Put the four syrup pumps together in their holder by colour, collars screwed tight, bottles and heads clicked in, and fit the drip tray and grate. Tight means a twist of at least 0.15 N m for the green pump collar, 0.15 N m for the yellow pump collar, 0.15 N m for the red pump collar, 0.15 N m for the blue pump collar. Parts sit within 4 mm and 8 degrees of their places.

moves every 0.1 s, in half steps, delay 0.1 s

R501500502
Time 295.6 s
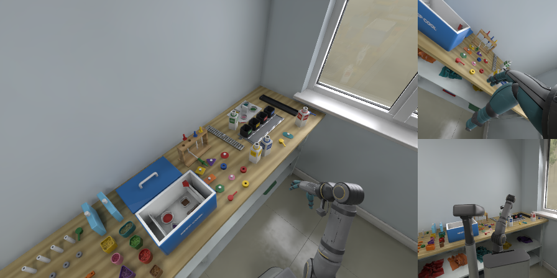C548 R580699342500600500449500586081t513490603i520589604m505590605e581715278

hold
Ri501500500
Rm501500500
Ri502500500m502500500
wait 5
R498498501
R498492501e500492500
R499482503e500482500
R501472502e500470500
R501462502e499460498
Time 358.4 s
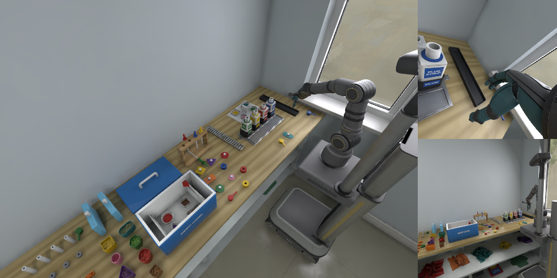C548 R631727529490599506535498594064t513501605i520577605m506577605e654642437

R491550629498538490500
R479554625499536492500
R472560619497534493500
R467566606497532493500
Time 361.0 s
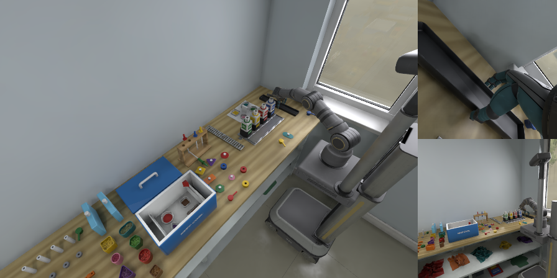C548 R624761565504600503573495569057t513504605i520573605m506574605e631684476

Rt500504500i500499500m500495500
Rt500499500m500499500
Rt500507500i499497500m500497499
Rt501514500i499493500m499494499
Rt501520498i499490499m499492498
R502494499
R505470496502498499500i499490499m500491498e510472494
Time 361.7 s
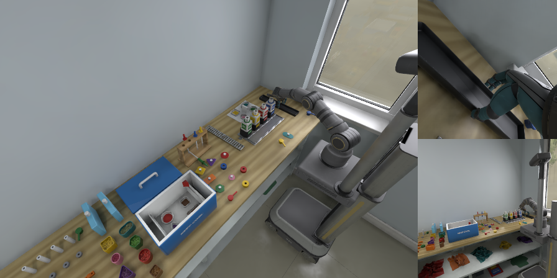C548 R624761565504600503572495569051t513506605i520570605m505570605e631684476

R509440490502494499500
R520410479500484500500
R530392468500476500500
R540382460500472500500
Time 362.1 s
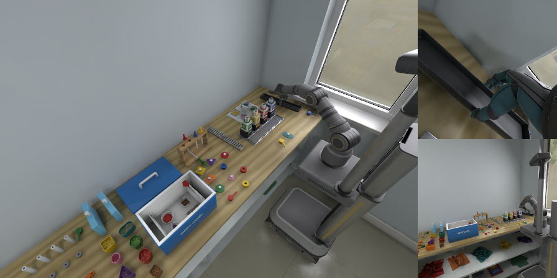C548 R626750563504600504568494573051t513506604i520569605m505570605e633676474

R540380456500470500500
R536384449498466501500
R528388441498464501500
R514396428498460501500
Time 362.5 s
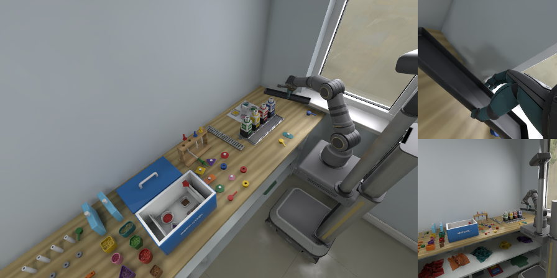C548 R633730555503600505553494585051t513506604i520569605m505570605e642657462

R498406415500456500500
R475428400499454498500
R458452394499456498500
R439478391497458499500
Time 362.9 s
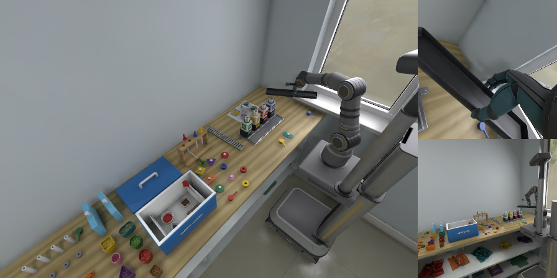C548 R631714539502600506529494596051t513506604i520569605m505570605e651644444

R429498393498460501500
R422512398498464501500
R419522399498466501500
R417528402497468499500
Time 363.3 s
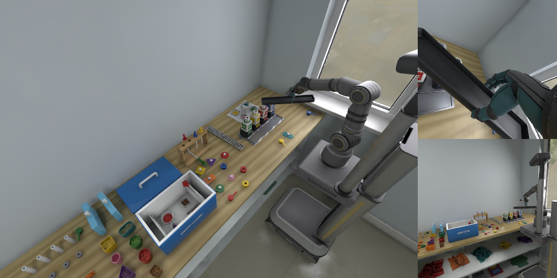C548 R619714520501600506505494600051t513506604i520569605m505570605e657641429

R418530404497468499500
R418528404498468501500
R418528404498468501500t500519498m500492499
R418528404498468501500
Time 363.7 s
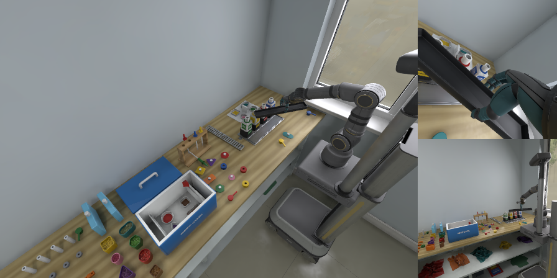C548 R605719503500600506485494599051t513506604i520569605m505570605e659640423

R418530404498468501500
R418532404498468501500
R419534405498466501500
R422540407498466501500
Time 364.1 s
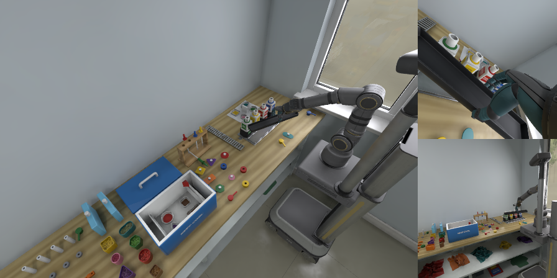C548 R590725486499600505466495594051t512506604i520569605m506570605e658640421

R422548408498464501500
R427562415498462501500
R435574423500462500500
R448590439500462500500
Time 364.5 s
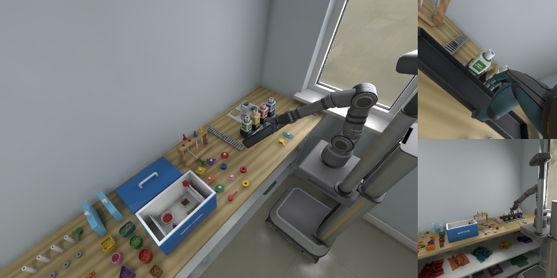C548 R576734470498600505446495584051t512506604i520569605m506570605e653641425

R462600455498464501500
R480596476498472501500
R494580490498480501500
R499548498
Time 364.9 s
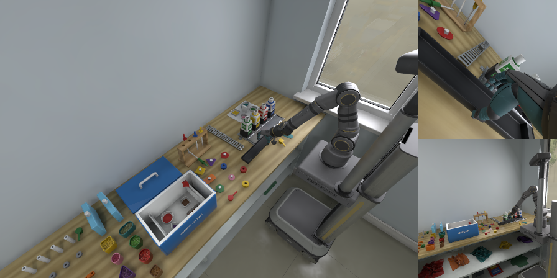C548 R570751462498600504431495572051t512506604i520569605m506570605e642644433

hold
hold
hold
hold
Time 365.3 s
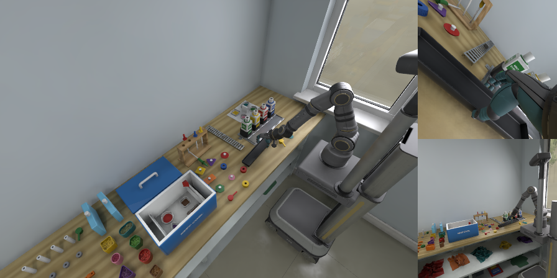C548 R570755462497600504429495570051t512506604i520569605m506570605e638646437

hold
hold
R501498504
hold
hold
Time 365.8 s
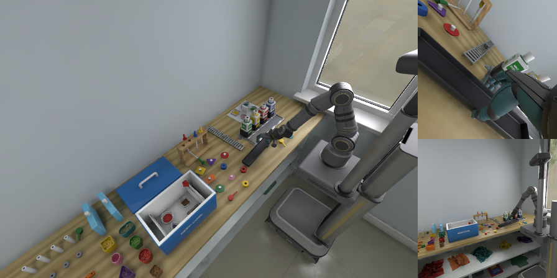C548 R570755462497600504429495570051t512506604i520569605m506570605e638646437

Rt502518498
hold
hold
R503502503494500507500
R505506502492502512500
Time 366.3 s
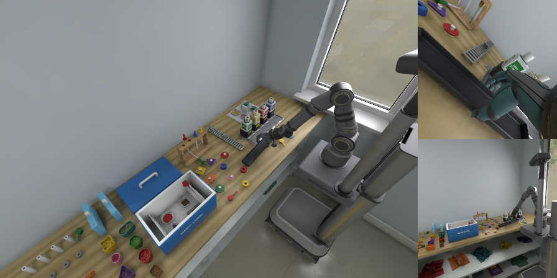C548 R570755462497600504429495570051t512506604i520569605m506570605e638646437

R507514501491502510500
R504522500
R502526499
R500526500
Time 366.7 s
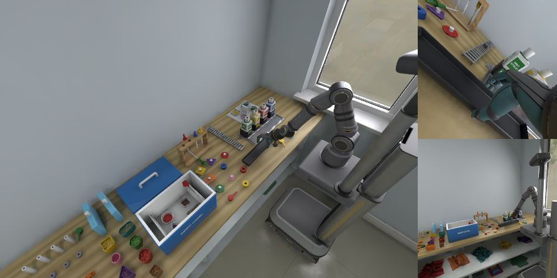C548 R571757462492600500429495571051t512506604i520569605m506570605e638647439

R500518500
hold
hold
hold
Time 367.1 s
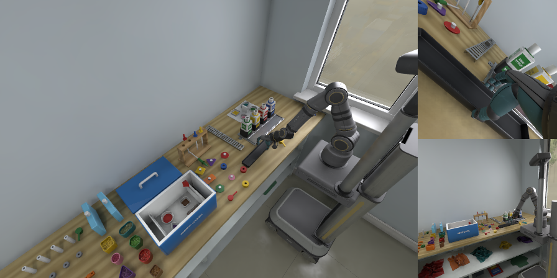C548 R570761462492600500430495571051t512506604i520569605m506570605e635649442

R501500502t501514499i500493499m499493499
Rt500505500i500498500m500498500
Rt500499500i500501500m500501500
R501494502t500499500i500501500
R503468501t500498500i500502500m500502500
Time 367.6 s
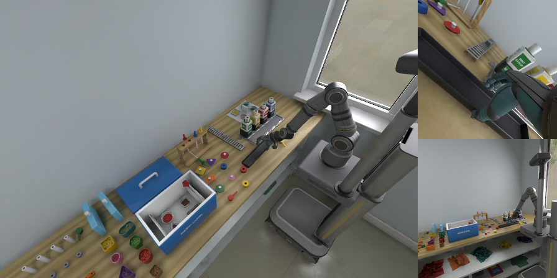C548 R570761462492600500429495571053t512505604i520570605m505571605e635649442

R505438502t500498500i500503500m500503500
R502408506502502506500t500495500i500506500m500506500
R497390510502506510500t500497500i500506500
R486382519504510516500i500504500
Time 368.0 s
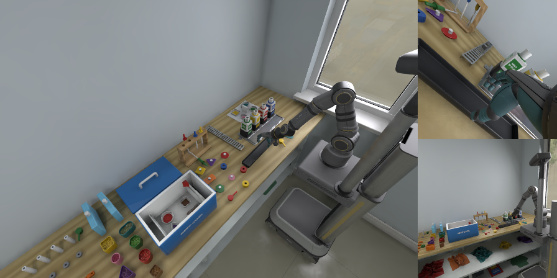C548 R571752462491600500430494571059t512502604i520574605m505574605e641644436

R473384528508512520500t501500500
R456398546510514524500
R440416561510516526500
R428436574509520527500t500501500
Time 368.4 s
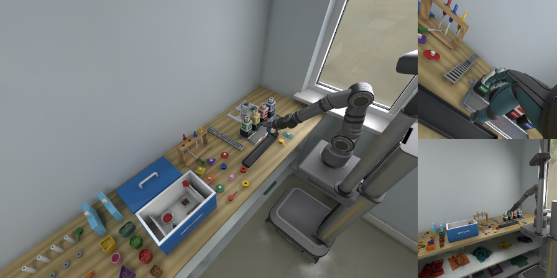C548 R566732467480598505436483575064t513500604i520577605m505577605e651641426

R421454581509520527500
R417468587507522527500
R415478588506522526500
R414482591503522525500
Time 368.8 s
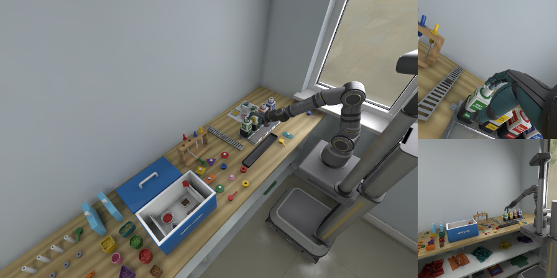C548 R553723481466593513449470581064t513501604i520577605m505577605e645643433

R414482591503522523500
R417480594498524522500
R420478595494526524500
R425474599486526523500
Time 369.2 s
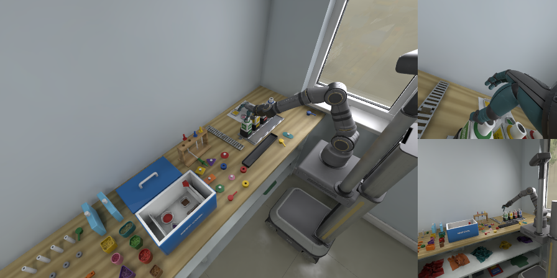C548 R537719497456588519465463586064t513501604i520577605m505577605e633650443

R433470600477526524500
R451464599467524526500e472558565
R476460591458522530500e496550566
R516460573451518535500
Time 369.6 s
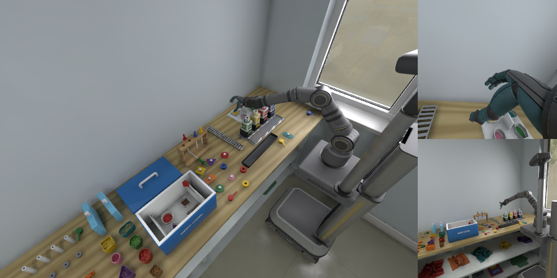C548 R525714514447583517484471594064t513501604i520577605m505577605e625660453

R548466550452514536500
R554488528465510531500
R542514513479508523500
R523524504490506513500
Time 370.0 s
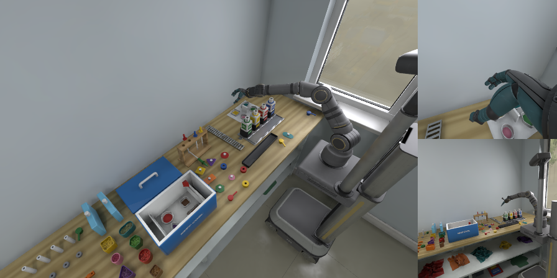C548 R529708523432573501497496600064t513501604i520577605m505577605e632661461

hold
hold
hold
hold
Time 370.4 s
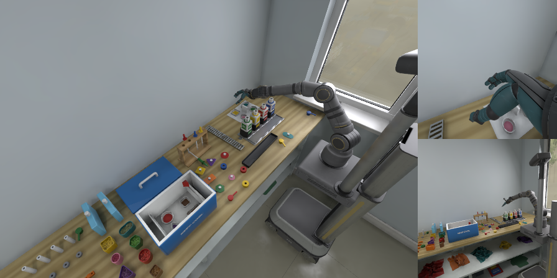C548 R532711524428570500500500600064t513501604i520577605m505577605e633660460

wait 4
B500503500
B500511500
R499500498 B500522500
B500534499
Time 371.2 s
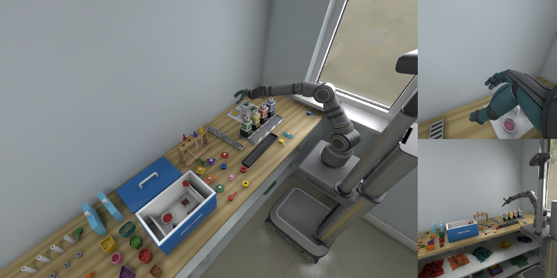C548 R531711523428569500500500600064t513501604i520577605m505577605e632660458

B500545499
B500554499
B500560500
B499564499
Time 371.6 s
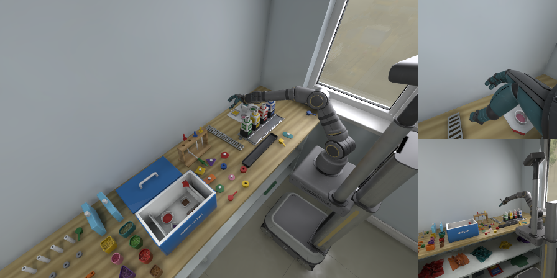C548 R518711510428570500500500600064t513501604i520577605m505577605e619660446

B499566499
B500565499
B500562499
B500558499
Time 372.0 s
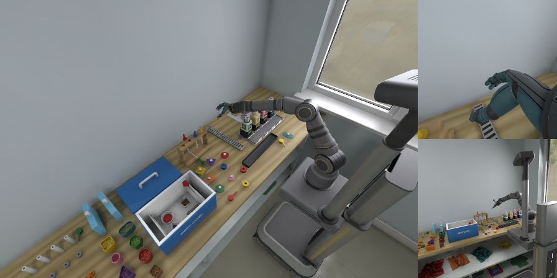C548 R499711490428570500500500600064t513501604i520577605m505577605e600660426

B500551499
B500542500
B500531500
B500520500
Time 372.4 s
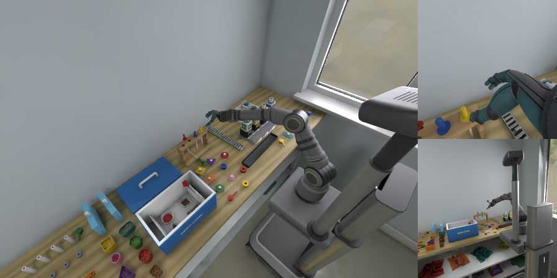C548 R483711475428570500500500600064t513501604i520577605m505577605e584660410

hold
hold
hold
hold
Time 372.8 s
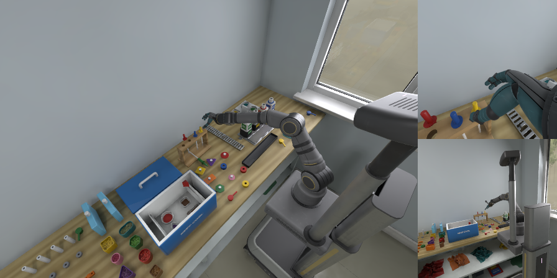C548 R480711471428570500500500600064t513501604i520577605m505577605e580659407

hold
hold
hold
R509500505t500504500i500497500m500497500
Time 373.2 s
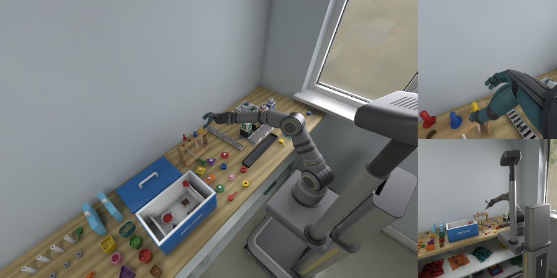C548 R480711471428570500500500600064t513501604i520577605m505577605e580660407

R515502511500502500500t500509500i500491500m500492500
R519516514t500513500i500488500m500488500
R513530512t500512500i500488500m500488500
R507530508t500511500i500488500m500488500
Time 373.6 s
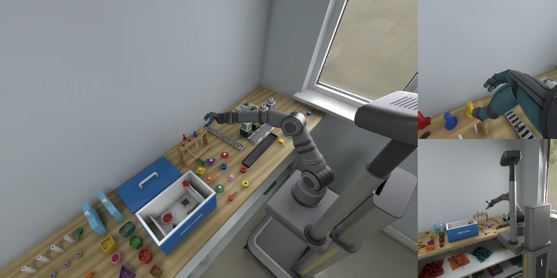C548 R482713473428570501501500600045t513510604i520568605m505568605e581659407

Rt500501500i500499500m500499500
R501504502t500506499i500497499m500497499
Rt500502500i500497500m500496500
Rt500503500m500495500
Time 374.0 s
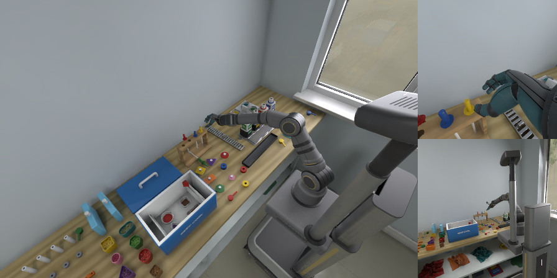C548 R482716474428570501501500600032t513517604i520562605m505562605e580660407

Ri500499500m500499500
Rt500507499i500497499m500498499
R499502498t500502500i500499500m500499500
R486512491t500503500i500498500m500498500
